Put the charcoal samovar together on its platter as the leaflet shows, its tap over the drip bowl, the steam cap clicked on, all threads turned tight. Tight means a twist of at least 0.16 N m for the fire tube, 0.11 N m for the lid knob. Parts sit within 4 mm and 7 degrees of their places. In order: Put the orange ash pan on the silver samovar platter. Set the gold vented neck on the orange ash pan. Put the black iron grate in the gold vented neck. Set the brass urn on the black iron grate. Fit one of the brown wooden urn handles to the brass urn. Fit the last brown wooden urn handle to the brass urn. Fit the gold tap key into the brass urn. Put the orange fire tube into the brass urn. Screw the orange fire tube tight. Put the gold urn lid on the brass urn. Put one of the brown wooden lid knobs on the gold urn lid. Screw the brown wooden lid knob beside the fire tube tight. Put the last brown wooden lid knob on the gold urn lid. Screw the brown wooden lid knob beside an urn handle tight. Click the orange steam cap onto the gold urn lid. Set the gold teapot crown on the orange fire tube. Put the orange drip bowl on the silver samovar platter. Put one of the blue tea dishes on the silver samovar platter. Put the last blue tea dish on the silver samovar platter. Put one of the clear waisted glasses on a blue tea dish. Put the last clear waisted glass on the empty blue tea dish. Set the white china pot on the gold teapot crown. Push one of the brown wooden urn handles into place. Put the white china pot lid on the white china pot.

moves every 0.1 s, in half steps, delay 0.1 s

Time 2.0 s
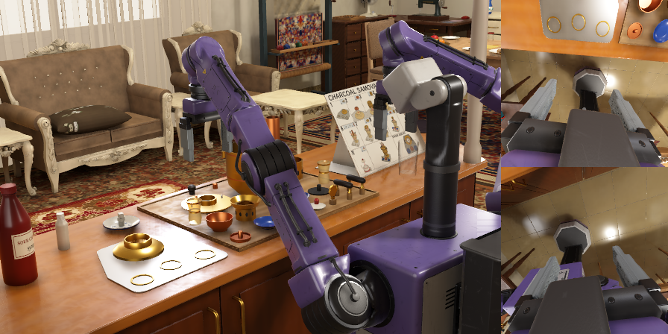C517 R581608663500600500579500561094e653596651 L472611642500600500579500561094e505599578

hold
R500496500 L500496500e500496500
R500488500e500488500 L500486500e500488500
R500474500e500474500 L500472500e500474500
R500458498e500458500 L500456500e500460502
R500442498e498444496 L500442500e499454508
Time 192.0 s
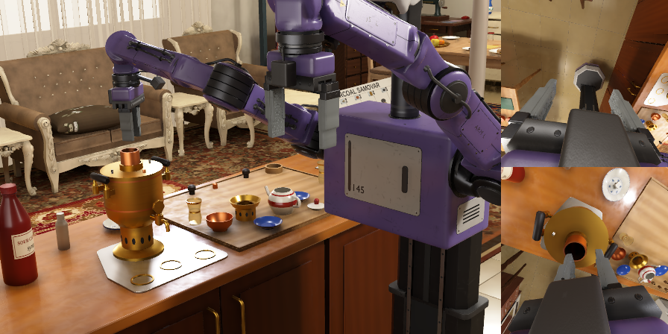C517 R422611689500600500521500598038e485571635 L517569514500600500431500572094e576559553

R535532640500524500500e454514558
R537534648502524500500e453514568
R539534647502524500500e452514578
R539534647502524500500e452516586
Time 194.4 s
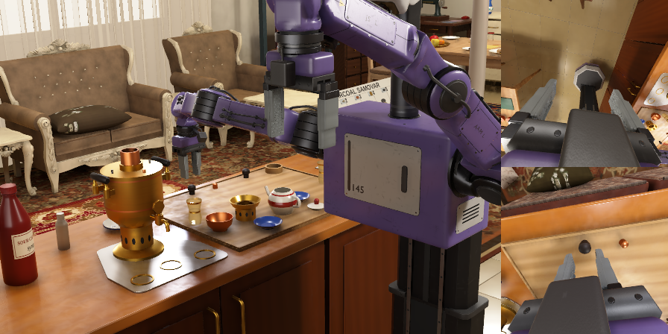C517 R446670788501600500571499571038e470598709 L516569514500600500431500572094e576558553

hold
hold
hold
R500514500
R502528502
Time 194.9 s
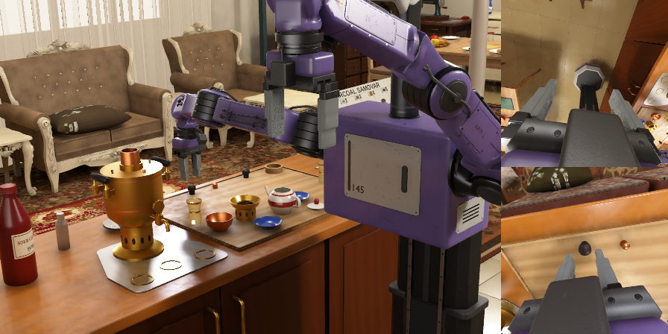C517 R446671788501600500571499571038e470599709 L516569514500600500431500572094e576558553

R502540502
R500542502
R500534502
R500526500
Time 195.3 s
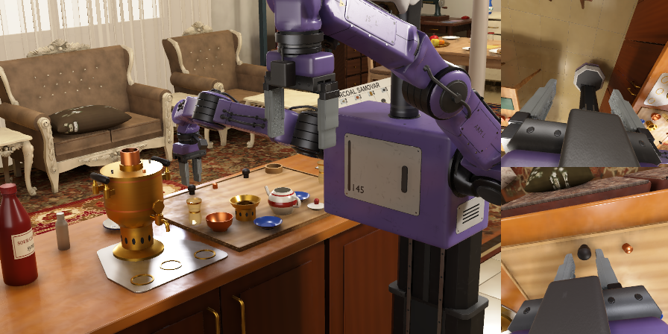C517 R446676788501600500571499571038e471601710 L516569514500600500431500572094e576558553

R502516500
hold
hold
R500500500500500500462
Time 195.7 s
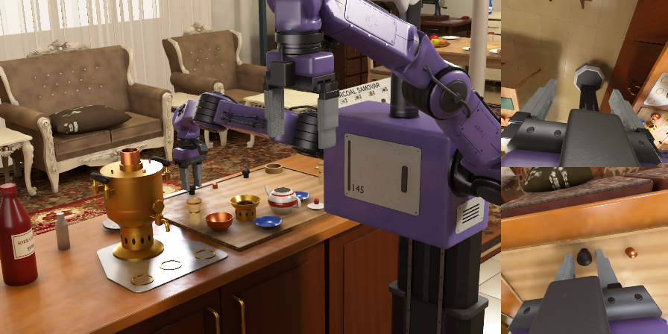C517 R446679788501600500571499571038e471602711 L516569514500600500431500572094e576558553

hold
hold
hold
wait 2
R500478500e496500494
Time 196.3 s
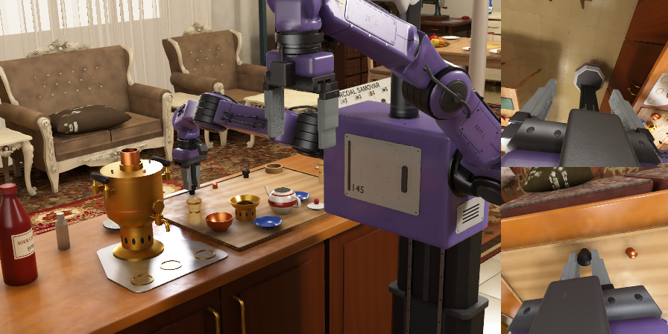C517 R446679788501600500571499571024e471602711 L516569514500600500431500572094e576558553

R498458498
R491438489500496500500
R482432475500490500500
R464434451500482500500
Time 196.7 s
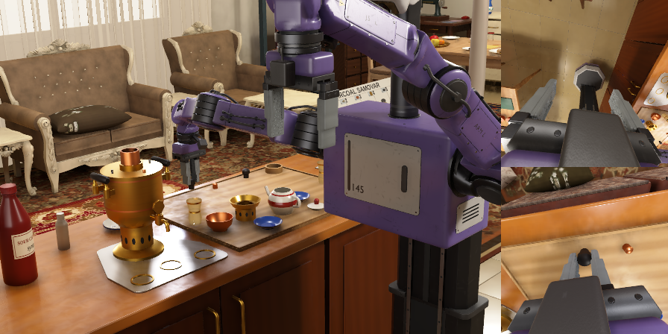C517 R446673788501600500570500571024e470601710 L516569514500600500431500572094e576558553

R448438428500472500500
R433440407498464500500
R424438394498460500500e475464412
R421436388498458500500
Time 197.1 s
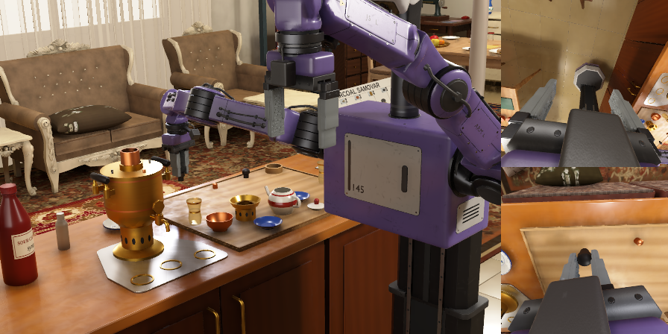C517 R438664777500600500559500581024e467595701 L516569514500600500431500572094e576558553

R419436386500456500500
R419436386500456500500
R419436386500456498500e494470428
R419434388498456498500e501472436
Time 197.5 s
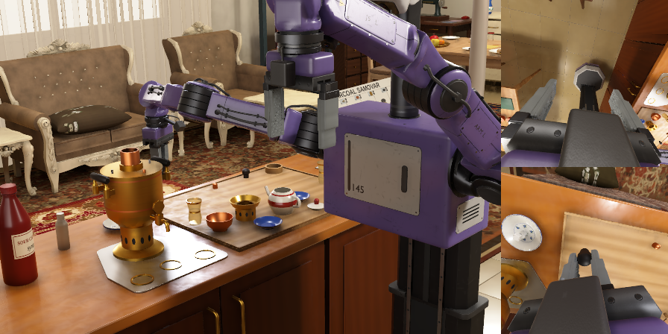C517 R425654759500600500539500592024e464589687 L516569514500600500431500572094e576558553

R417434388498456500500e502476444
R417436388498456500500e506474451
R417436388498456500500e507478459
R419436386500458500500
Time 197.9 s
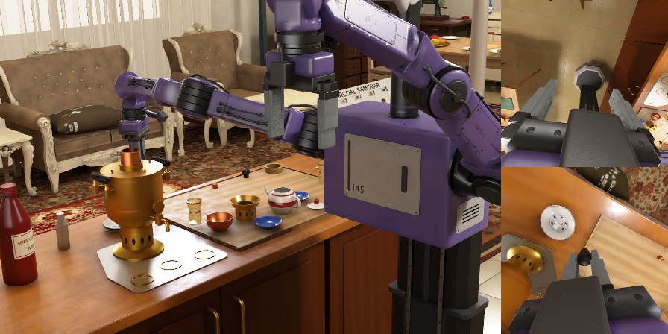C517 R412644742501600500516500599024e464585677 L516569514500600500431500572094e576558553

R421436386500458500500
R427434381500456500500
R439432378498456500500
R456432373498456500500e515476457
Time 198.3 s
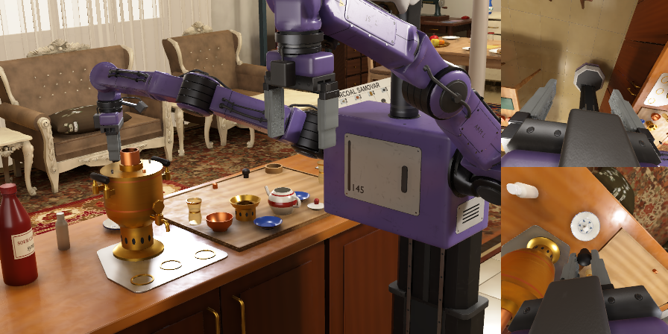C517 R400634724501600500493500600024e466582672 L516569514500600500431500572094e576558553

R476432367498456500500
R502432365500458500500
R522434364500460500500
R542438366500462500500e552456392
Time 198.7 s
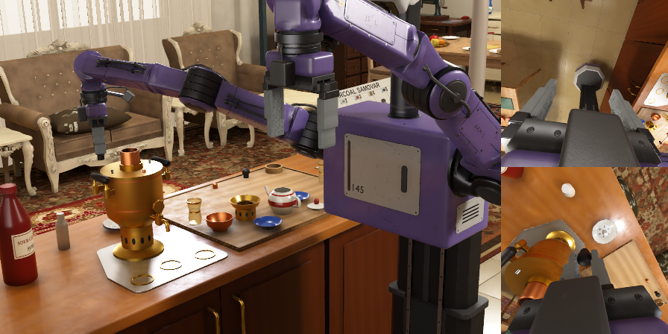C517 R396623704501600500470500595024e468577665 L516569514500600500431500572094e576558553

R554440369498464500500e560460393
R559446379498468500500
R558454391498472498500
R548478414500478498500
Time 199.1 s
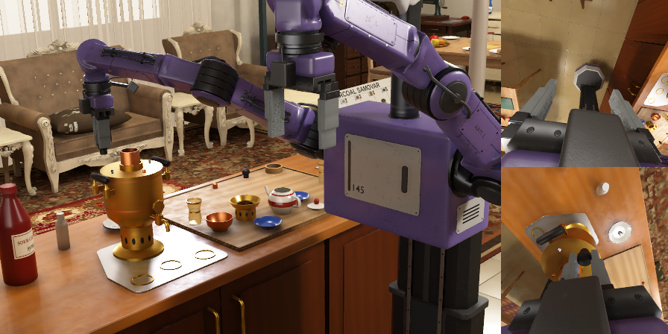C517 R404614684500600500453500588024e477571648 L517569514500600500431500572094e576559553

R535502437500482498500
R521522464
R509528483e506514475
hold
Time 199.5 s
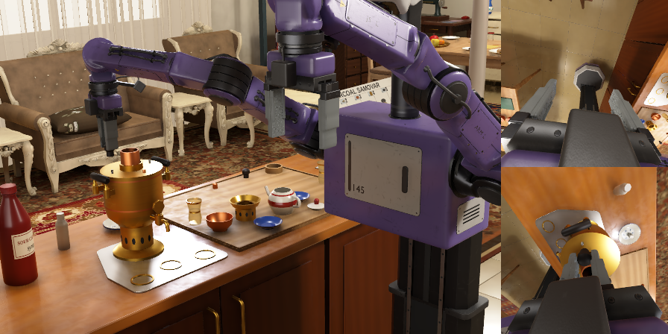C517 R410614674500600500444500583024e484568638 L517569514500600500431500572094e576559553

R500512500
hold
hold
hold
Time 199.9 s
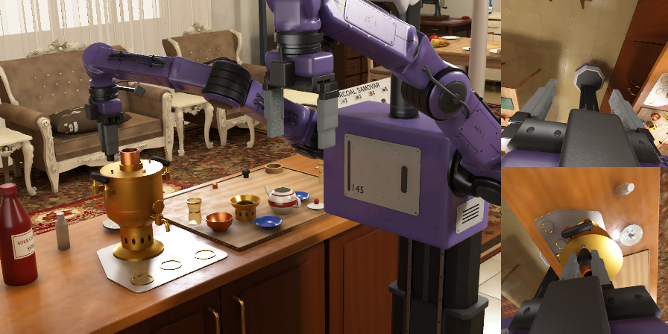C517 R410616674501600500444501583024e484570637 L516569514500600500431500572094e576559553

hold
R500502500
R500506500
R502512498
R502514498
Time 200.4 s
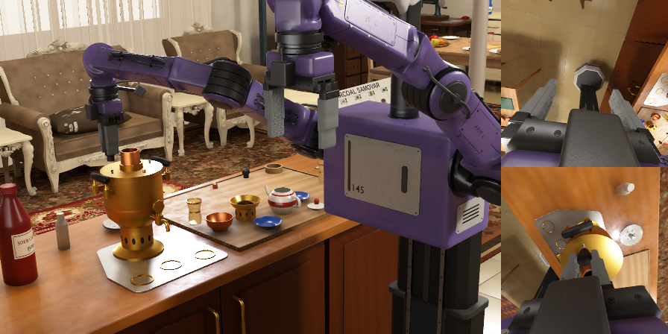C517 R410616674501600500444500583024e484570637 L516569514500600500431500572094e576559553

R504516498
R502516500
R502516500
R502514500
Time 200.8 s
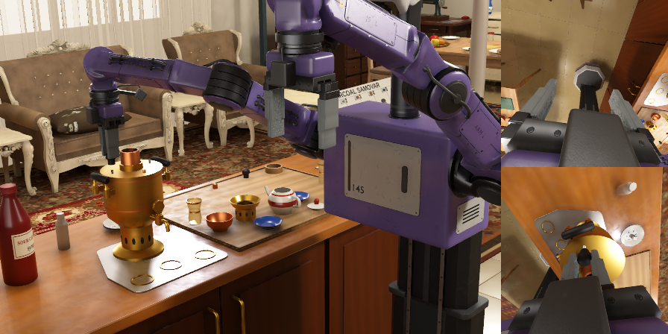C517 R410619673501600500444500583024e484571636 L516569514500600500431500572094e576559553

R502514500
R502514500
R502516500
R500516500
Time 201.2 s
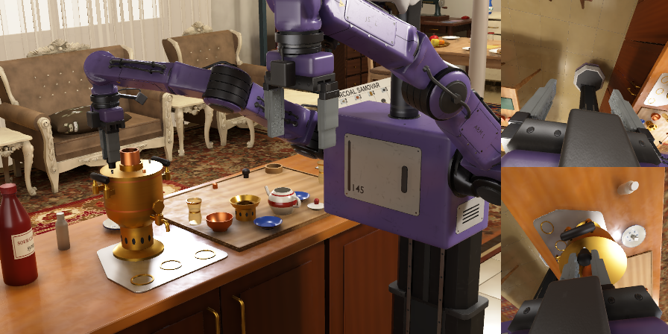C517 R410621673501600500444501583024e484572635 L516569514500600500431500572094e576559553

R500514500
R500500500
hold
hold
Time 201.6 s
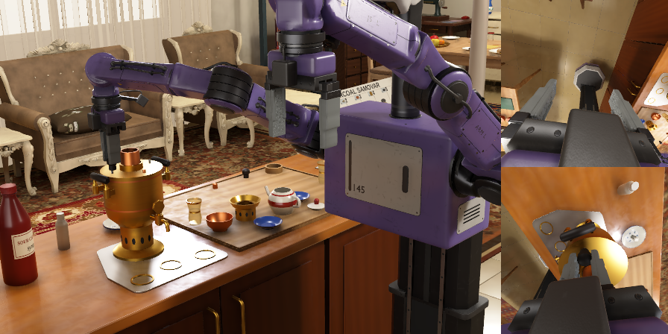C517 R410622673500600500444500583024e484572634 L517569514500600500431500572094e576559553

hold
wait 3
R500502500
R500506500
R500508500
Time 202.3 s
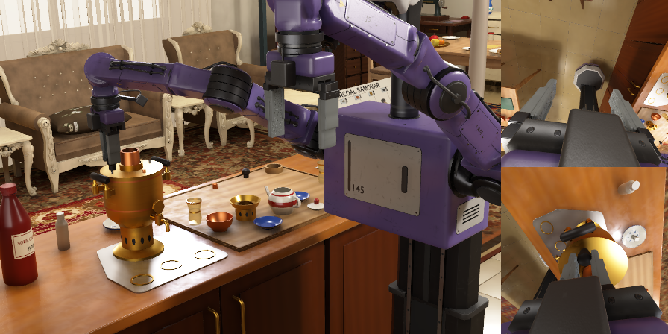C517 R410622673501600500444500583024e484572635 L517569514500600500431500572094e576559553

R500512500
hold
hold
hold
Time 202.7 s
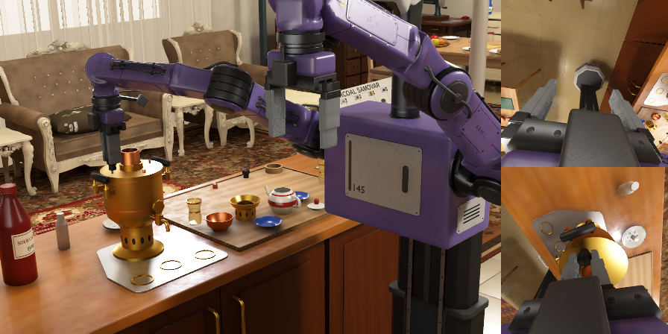C517 R410622673500600500444500583024e484572634 L517569514500600500431500572094e576559553

R500506500
R500502500
R498500500
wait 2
R500500500
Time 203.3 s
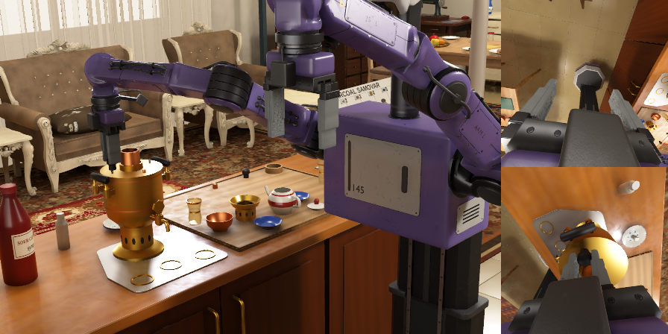C517 R410622673501600500444500583024e484572635 L517569514500600500431500572094e576559553

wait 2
R502490500
R502484500
R500480500
R500482500
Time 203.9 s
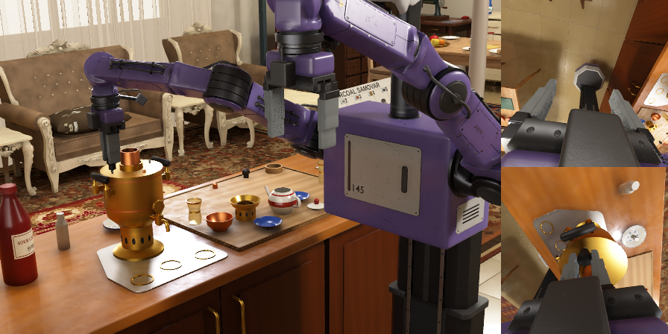C517 R410621673501600500444500583024e485571635 L516569514500600500431500572094e576559553

R500488500
hold
hold
hold
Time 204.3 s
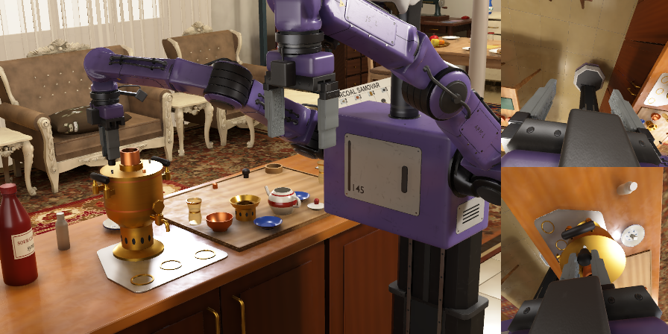C517 R410619673501600500444500583024e485570636 L516569514500600500431500572094e576559553

hold
R500504500
R500508500
R500514500
R500514500
R500516500
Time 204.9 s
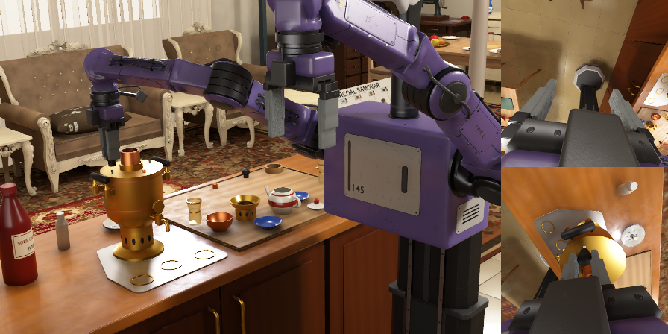C517 R410620673501600500444500583024e485570636 L516569514500600500431500572094e576559553

R500514500
R500516500e495512492
R500514500
R500514500
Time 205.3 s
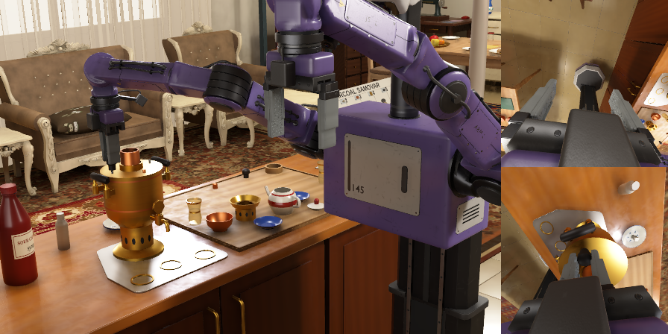C517 R410622673501600500444500583024e484571635 L516569514500600500431500572094e576559553

R500512500
R500512500
R500514500
R500500500
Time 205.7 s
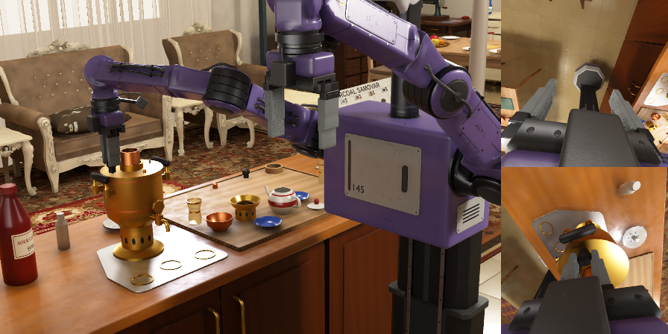C517 R410623673500600500444500583024e484573634 L517569514500600500431500572094e576558553

hold
hold
hold
hold
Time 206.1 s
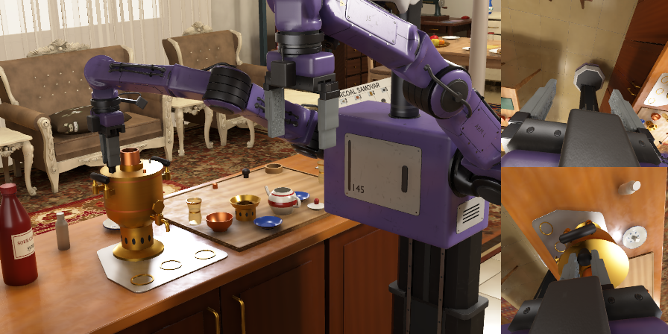C517 R410623673500600500444500583024e484572634 L517569514500600500431500572094e576558553

hold
R500502500500546500500
R500502500500592500500e500498500
R500502500500634498500
R500504500500648498500e500500500
R500504500500654498500
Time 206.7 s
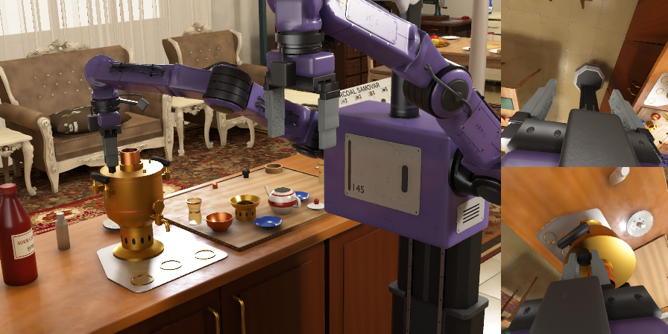C517 R410623673500600500477500597024e484572635 L517569514500600500431500572094e577558553

R500504500502654500500e500502498
R500504500502656500500
R500504500502656500500e500502498
R500504500500656498500
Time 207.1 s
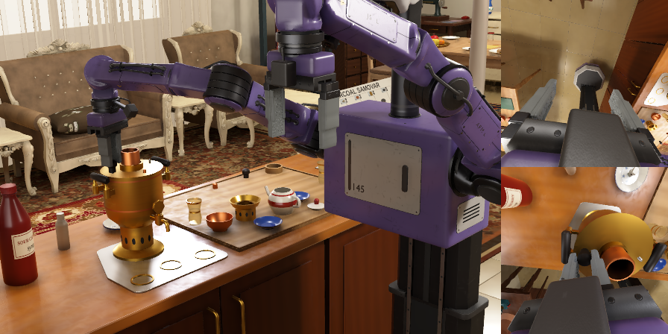C517 R410623673500600500555500583024e484571635 L517569514500600500431500572094e577557554

R500504500500656498500e500504500
R500504502500656498500
R500504502502650498500e500504498
R500504502502624498500
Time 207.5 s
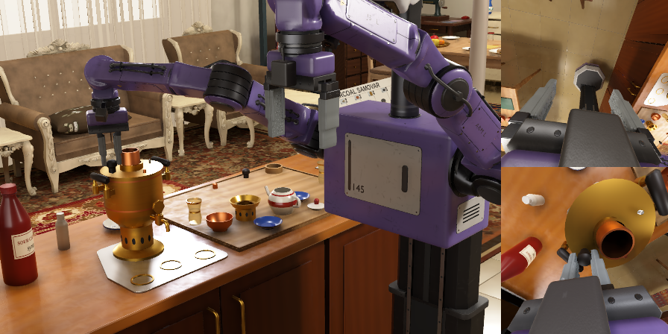C517 R410623673500600500599500515024e484571635 L517569514500600500431500572094e577558553

R500504500502594498500
R502504500500570498500
R500504500500558498500
R502504500500554500500e500504498
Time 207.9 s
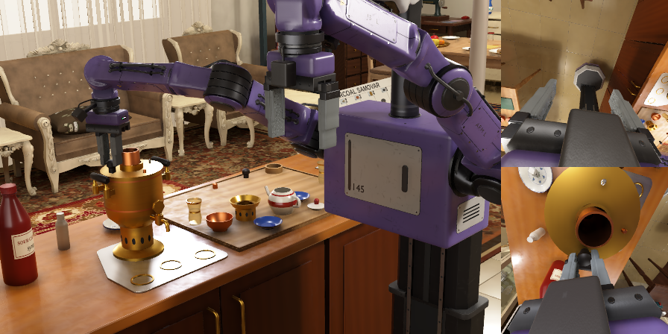C517 R410623673500600500591500458024e484571635 L517569514500600500431500572094e577558554

R502504500500556498500
R502504500500582498500
R500504500500604498500e498502500
R500504502500592500500
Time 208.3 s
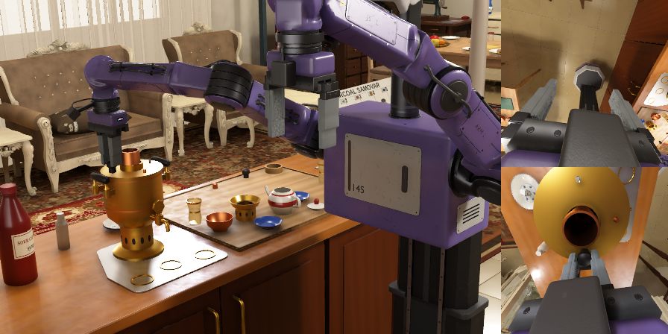C517 R410623673500600500573500432024e485571635 L517569514500600500431500572094e576558553

hold
hold
R500504500500508498500
hold
